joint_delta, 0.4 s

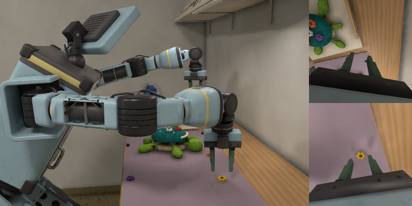R joints 124 38 -95 76 -88 87 -40, 622 -269 57, 1 -1 -100, 98 -22 1, 44. L joints 135 29 -91 41 94 -101 -105, 677 353 191, 0 -1 -100, 89 -46 0, 39. Torso joints 322. Base. Camera 353 -1102 440, 7 98 -19, 100 -8 -3

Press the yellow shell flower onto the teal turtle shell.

R475498495495486475499500 L500500500501500500500500
